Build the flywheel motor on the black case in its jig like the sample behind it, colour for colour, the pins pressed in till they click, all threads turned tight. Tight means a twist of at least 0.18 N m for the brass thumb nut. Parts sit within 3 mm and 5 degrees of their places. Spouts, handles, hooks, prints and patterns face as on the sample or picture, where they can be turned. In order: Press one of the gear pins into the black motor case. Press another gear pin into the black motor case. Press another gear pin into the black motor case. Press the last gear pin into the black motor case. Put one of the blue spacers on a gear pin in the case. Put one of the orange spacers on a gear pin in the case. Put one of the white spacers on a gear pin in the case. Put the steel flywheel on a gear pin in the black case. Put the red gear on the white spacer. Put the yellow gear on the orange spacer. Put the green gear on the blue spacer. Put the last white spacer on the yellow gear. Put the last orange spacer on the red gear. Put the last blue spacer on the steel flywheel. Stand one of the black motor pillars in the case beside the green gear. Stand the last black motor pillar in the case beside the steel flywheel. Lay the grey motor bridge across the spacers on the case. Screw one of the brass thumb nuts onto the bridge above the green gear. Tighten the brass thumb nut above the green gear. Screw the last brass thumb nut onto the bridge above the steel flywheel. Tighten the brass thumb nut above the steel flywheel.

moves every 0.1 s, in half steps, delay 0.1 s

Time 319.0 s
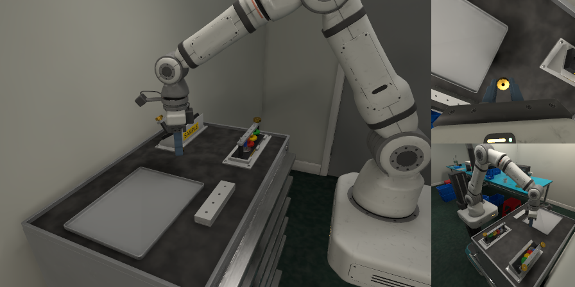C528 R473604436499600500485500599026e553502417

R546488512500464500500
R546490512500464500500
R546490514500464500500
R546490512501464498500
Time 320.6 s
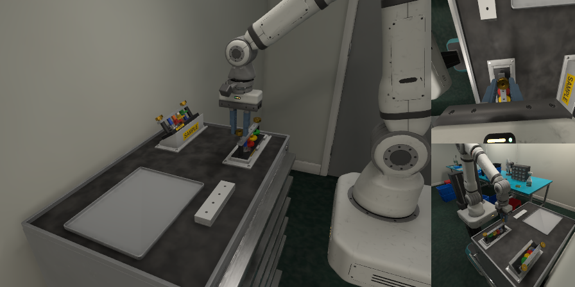C528 R516597447499600500410499544026e586489413

hold
R500500500
hold
R500502500
R499506502
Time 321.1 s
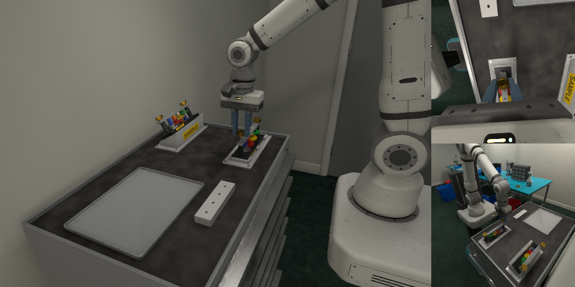C528 R516598448500600501410499544026e587489413

R499508502
R500508500
R500508500
R500508500
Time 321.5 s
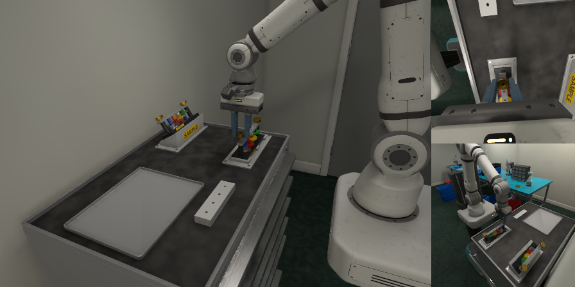C528 R516599448500600501410499544026e586489414

R500508500
R500508500
R500506500
R500504500
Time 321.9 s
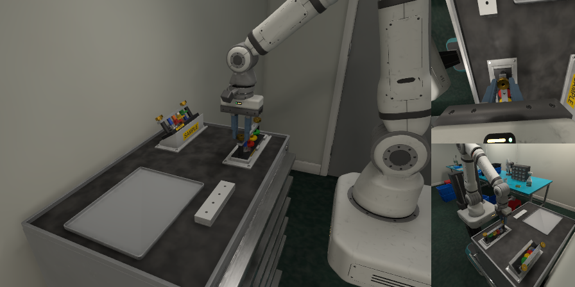C528 R516601448500600500410500544026e585490414

R500500500
hold
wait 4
R500500500500536500500
R500500500500574500500
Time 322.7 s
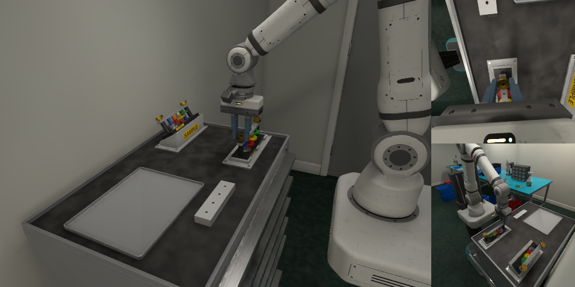C528 R516601448500600501411499546026e585490414

R500500500500598500500
R500500500500608500500
R500500500499614502500
R500500500499614502500
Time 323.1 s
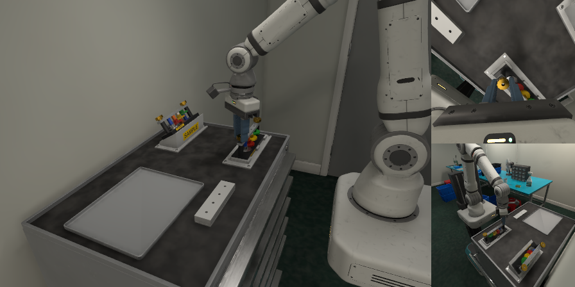C528 R516601448500600501465499594026e585490414

R500500500500614500500
R500500500500614500500
R501500498499614502500
R501500498499614502500
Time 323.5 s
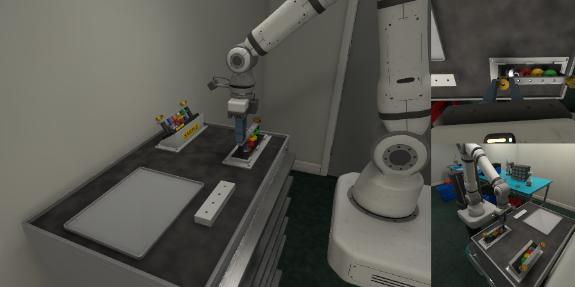C528 R516601448500600501546499589026e584490414

R500500500500614500500
R500500500500612500500
R500500500499612502500
R500500500499614502500
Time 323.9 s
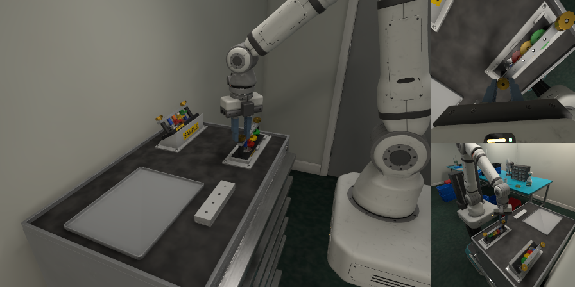C528 R516601448500600501597500526026e585490414

R500500500499614502500
R500500500499614502500
R500500500499614502500
R498500499499614502500
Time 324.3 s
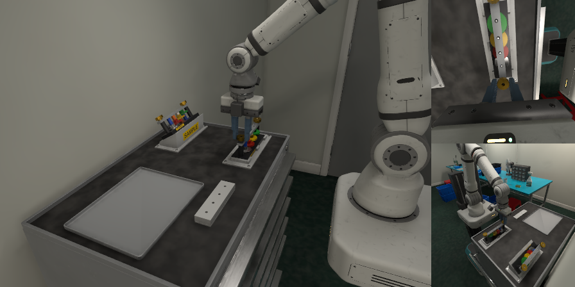C528 R516601448500600501584500446026e585490414

R498500499499614502500
R498500499499612502500
R500500500501604503500
R500500500500588500510
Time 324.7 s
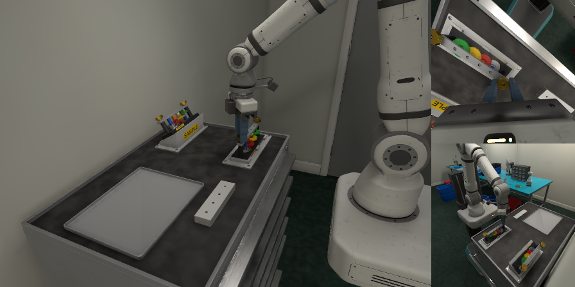C528 R516601448500600500517500402026e585490414

R500500500500554500508
hold
R500500500
R500500500500494500500
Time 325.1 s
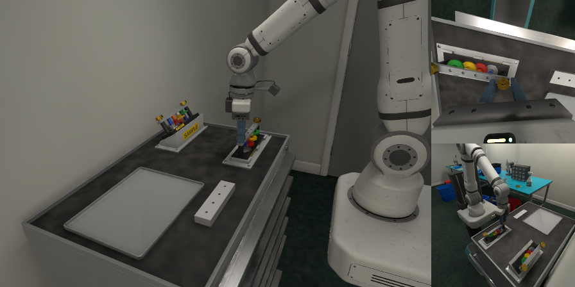C528 R516601448499600500485500401034e585490414

R500500500500466500500
R500500500500434500500
R500500500500410500500
R500500500500398500500
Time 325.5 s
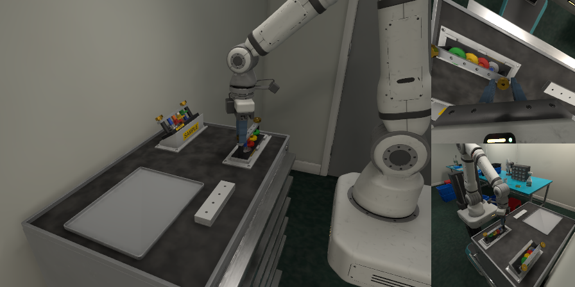C528 R516602448500600500517500402034e585490414

R500500500502394501500
R500500500502392501500
R500498500500390500500
R500500500501390498500
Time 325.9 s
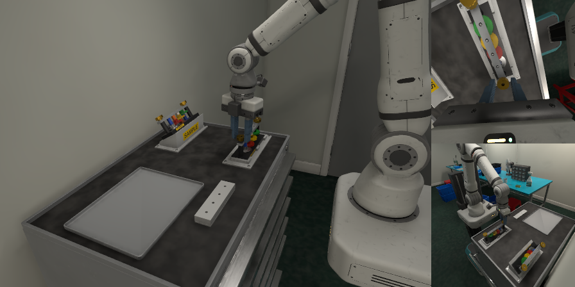C528 R516602448499600501582501443034e585490414

R500500500501392498500
R500500500500392500500
R500500500500392500500
R502500501500390500500
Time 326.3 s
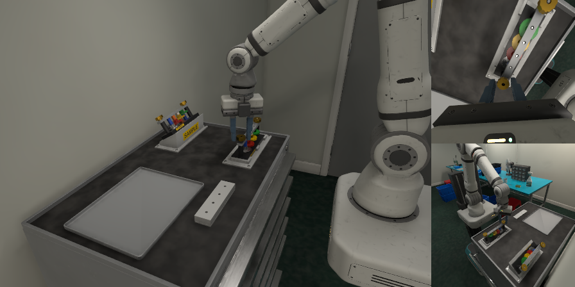C528 R516602448499600500598501519034e585490414

R500500500500390500500
R500498500500392500500
R500498500501392498500
R500500500501390498500
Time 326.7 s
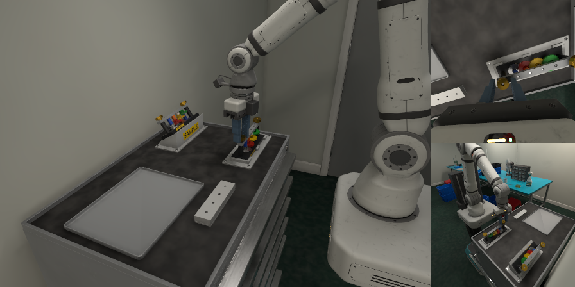C528 R516601448499600500555500583034e585490414

R500500500500390500500
R500500500500392500500
R500500500502392501500
R500500500500392500500
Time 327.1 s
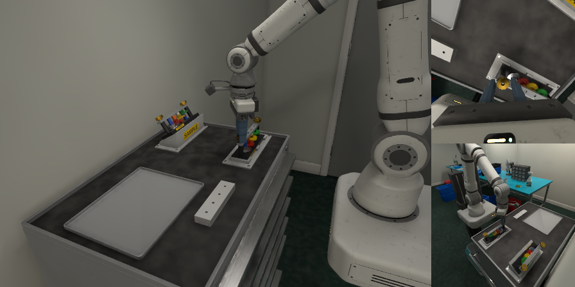C528 R516602448500600500478500598034e584490414

R500500500500392500500
R500500500500390500500
R500498500500390500500
R500498500500392500500
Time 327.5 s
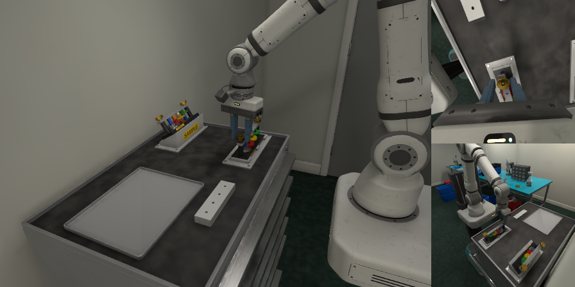C528 R516602448500600500415500552034e584490414

R500500500502392501500
R500500500502392501500
R500500500500402500500
R500500500500418500500
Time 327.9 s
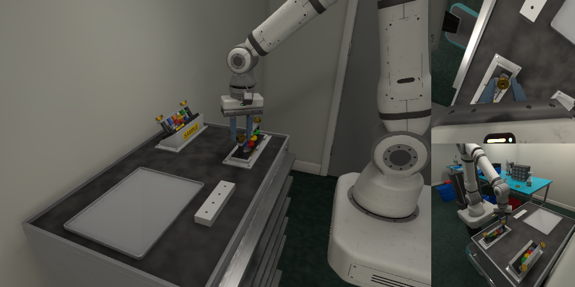C528 R516601448499600501403500476034e585490414

R500500500500450500500
hold
hold
hold
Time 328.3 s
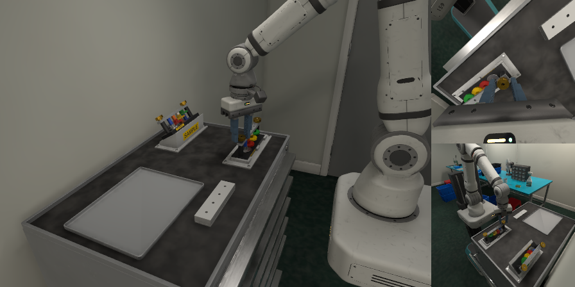C528 R516602448499600500414500449034e585490414

R500500500500500500466
hold
hold
hold
hold
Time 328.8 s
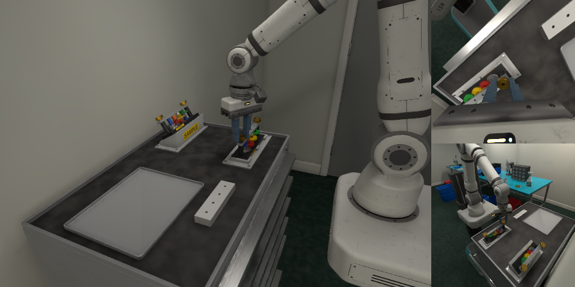C528 R516602448499600500414500449026e585490414

hold
R500500500500518500500
R500500500500550500500
R500500500500580500500
R500500500500598500500
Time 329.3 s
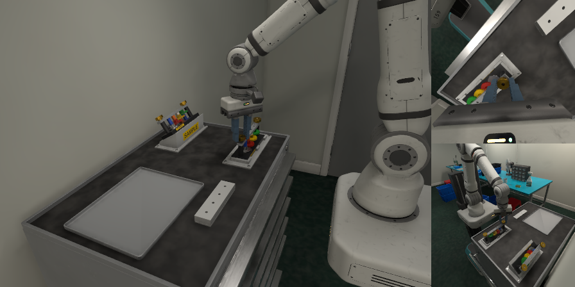C528 R516602448499600501407500463025e585490414

R500500500500606500500
R500500500500608500500
R500500500500608500500
R500500500499608502500
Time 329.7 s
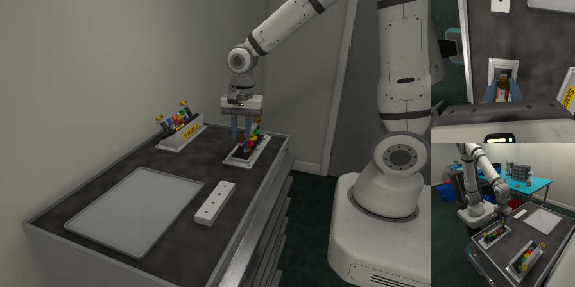C528 R516602448500600501407500537025e584490414

R500500500499610502500
R500500500499610502500
R500500500500610500500
R500500500500608500500
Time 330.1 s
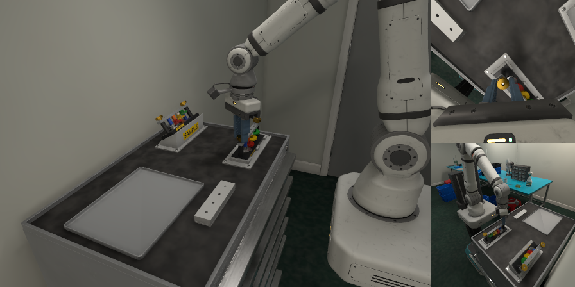C528 R516602448500600501461499592025e585490414

R500500500499608502500
R500500500499610502500
R500500500500610500500
R500500500500608500500
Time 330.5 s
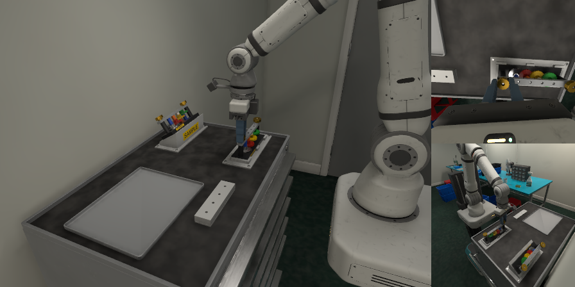C528 R516602448499600501539500592025e585490414

R500500500499608502500
R500500500499610502500
R499500502499610502500
R499500502499608502500
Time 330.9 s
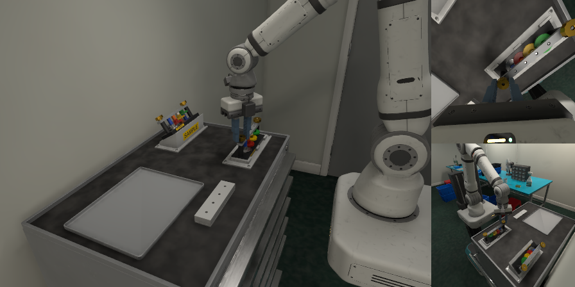C528 R516602448500600501593500536025e584490414

R500500500499608502500
R500500500499610502500
R500500500499610502500
R500500500499608502500
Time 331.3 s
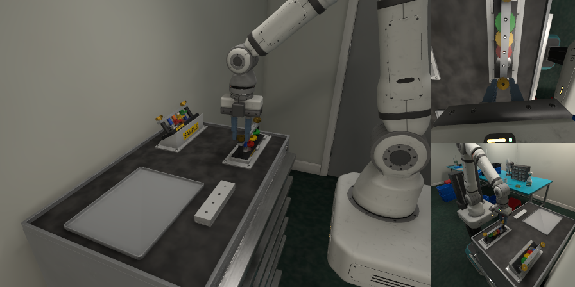C528 R516602448500600501591500458025e584490414

R500500500500608500500
R500500500500610500500
R500500500500604500500
R500500500499592502500
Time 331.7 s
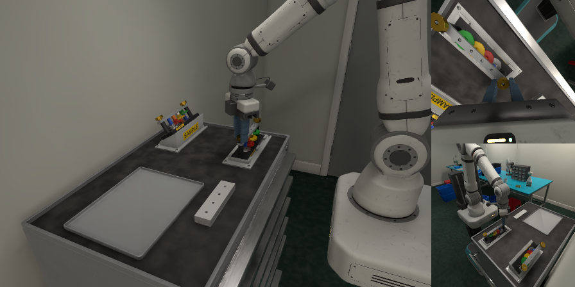C528 R516602448500600500533500406025e584490414

R500500500500566500510
R500500500502532501509
R500500500
hold
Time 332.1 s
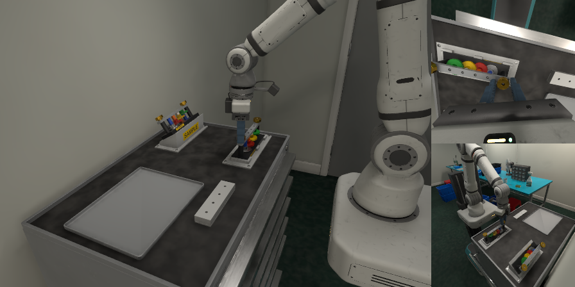C528 R516602448500600500485500401036e584490414

R500500500500482500500
R500500500500450500500
R500500500500422500500
R502500501500402500500
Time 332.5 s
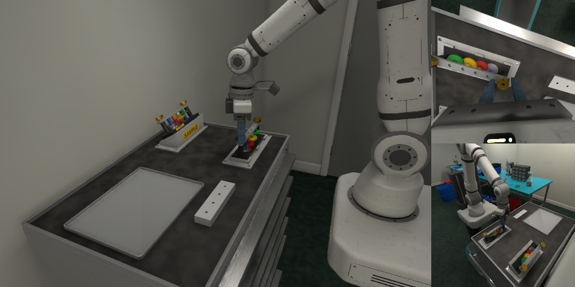C528 R516602448499600501501501400034e584490414

R500500500501394498500
R500500500501392498500
R500500500500392500500
R500500500500390500500
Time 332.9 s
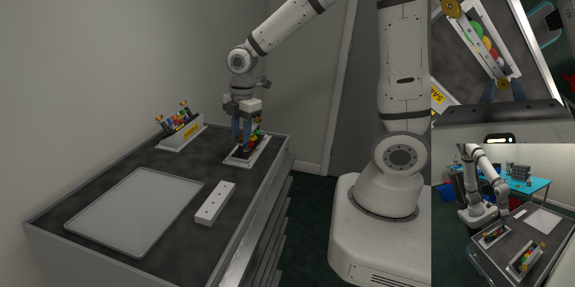C528 R516602448500600501569501427034e584490414

R500498500500390500500
R500498500500392500500
R500500500500392500500
R500500500501392498500
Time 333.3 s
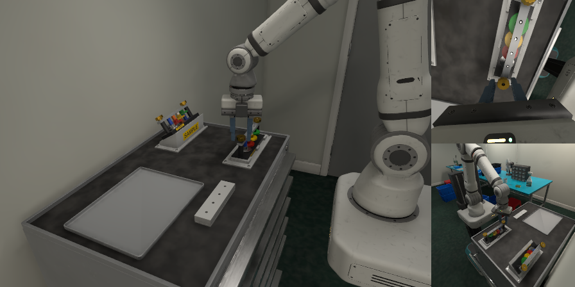C528 R516602448499600501600501499034e585490414

R500500500501390498500
R500500500500390500500
R502500501500392500500
R500500500500392500500
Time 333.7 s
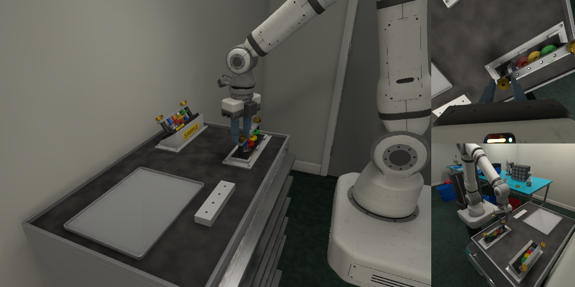C528 R516602448500600500570500571034e584490414

R500500500500390500500
R500500500500390500500
R500498500502392501500
R500498500502392501500
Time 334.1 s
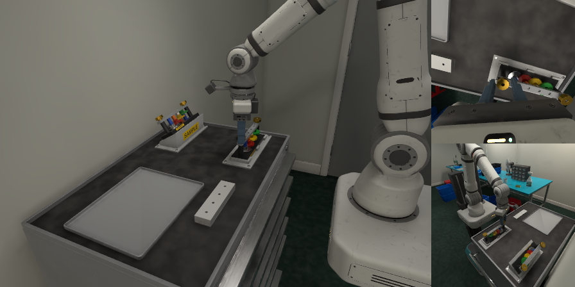C528 R516602448500600500498500600034e584490414

R500500500500392500500
R500500500501392498500
R500500500501390498500
R501500498500390500500
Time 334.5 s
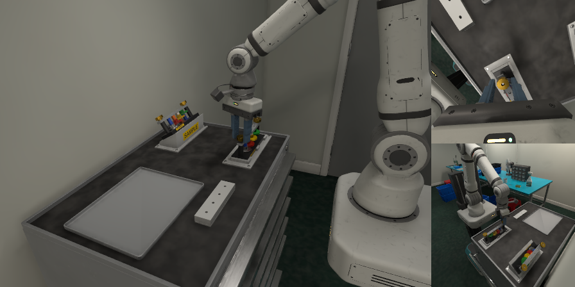C528 R516602448500600500427499569034e584490414

R500500500500392500500
R500500500500392500500
R500500500500396500500
R500500500500408500500
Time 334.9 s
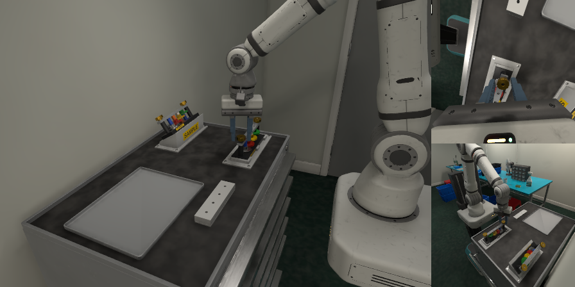C528 R516602448500600500400500495034e584490414

R500498500500434500500
R500498500500468500500
hold
hold
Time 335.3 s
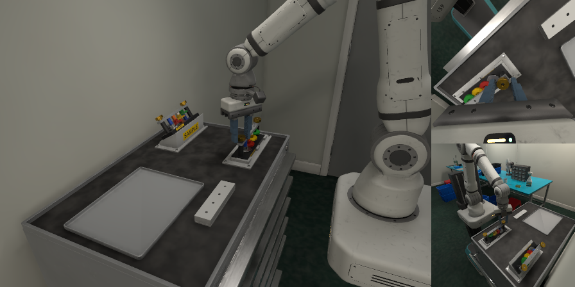C528 R516602448500600500414500449034e584490414

R500500500500500500466
hold
hold
hold
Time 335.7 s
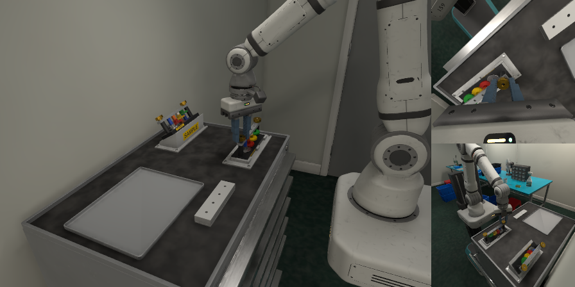C528 R516602448500600500414500448026e584490414

R500500500500506500500
R500500500500534500500
R500500500499566502500
R500500500499590502500
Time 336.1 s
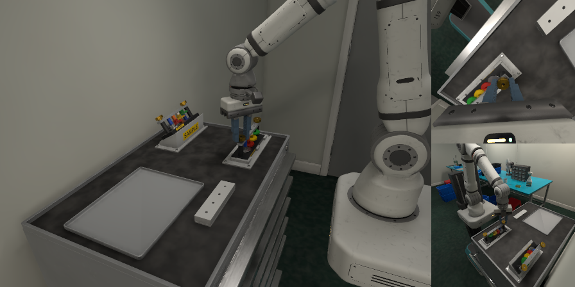C528 R516602448500600500407500463025e584490414

R500500500500602500500
R500500500500608500500
R500500500500610500500
R500500500500610500500
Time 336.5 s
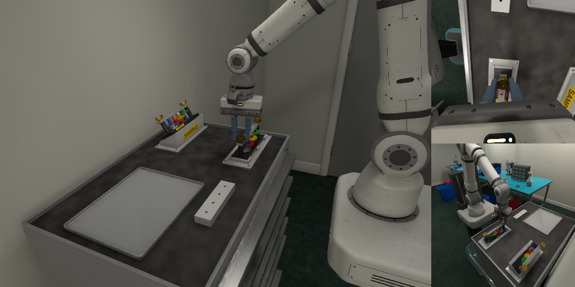C528 R516602448500600500407500537025e584490414

R500500500500608500500
R500500500500608500500
R500500500500608500500
R500500500500610500500
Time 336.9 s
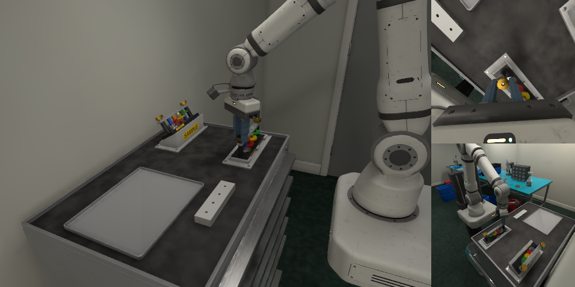C528 R516602448500600500461500592025e584490414

R500500500500610500500
R500500500500608500500
R500500500500608500500
R500500500500610500500
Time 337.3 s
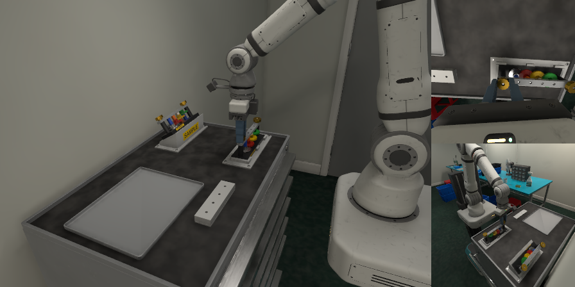C528 R516602448500600500539500592025e584490414

R500500500500610500500
R500500500500608500500
R500500500500608500500
R500500500500610500500
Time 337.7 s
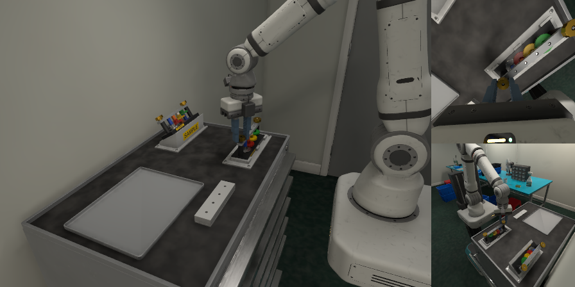C528 R516602448500600500593500536025e584490415

R500500500500610500500
R500500500500608500500
R500502500500608500500
R500502500500610500500
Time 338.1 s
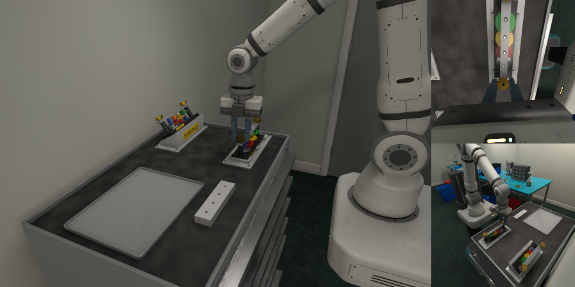C528 R516602448500600500591500458025e584490414

R500502500500610500500
R500502500500608500500
R500502500500606500500
R500502500500598500500
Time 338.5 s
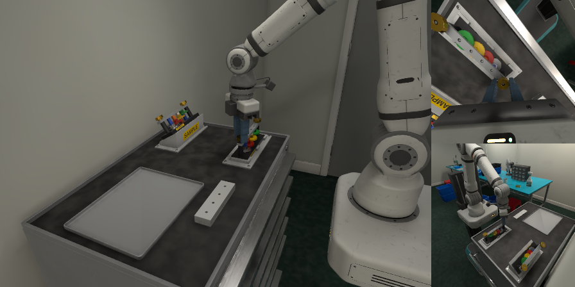C528 R516602448500600500533500406025e584490415

R500502500500584500510
R500502500500550500509
hold
hold
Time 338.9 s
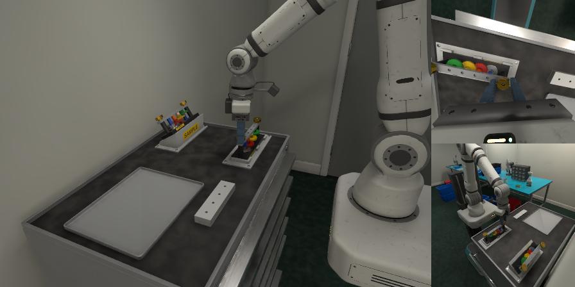C528 R516602448500600500485500401034e584490415

R502498501500494500500
R500498500500468500500
R500500500500436500500
R500500500500410500500
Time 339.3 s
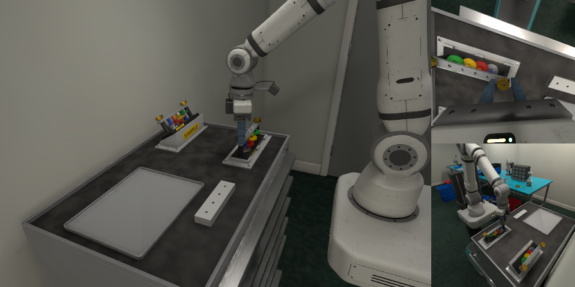C528 R516602448500600500501500400034e584490415

R500500500500396500500
R500500500500392500500
R500500500500392500500
R500500500500392500500
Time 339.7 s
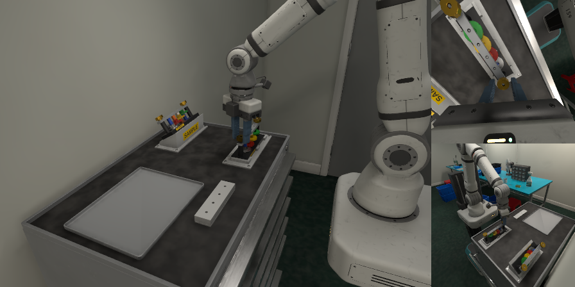C528 R516602448500600500569500427034e584490415

R500498500500390500500
R500498500500390500500
R500500500500392500500
R500500500500392500500
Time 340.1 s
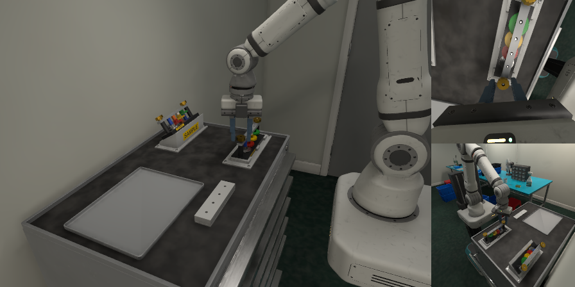C528 R516602448500600500600500499034e584490414

R502500501500392500500
R502500501500390500500
R500500500500390500500
R500500500502392501500
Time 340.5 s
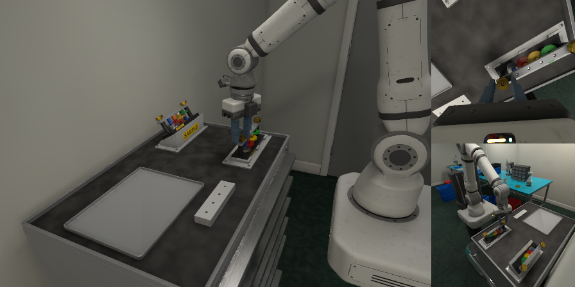C528 R516602448499600500570500571034e584490414

R500500500502392501500
R501500498501390498500
R500500500501390498500
R500500500500392500500
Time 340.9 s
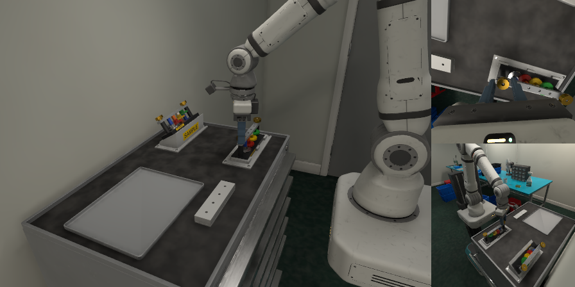C528 R516602448500600500498500600034e584490414

R500498500500392500500
R500498500500392500500
R500500500500390500500
R500500500502390501500
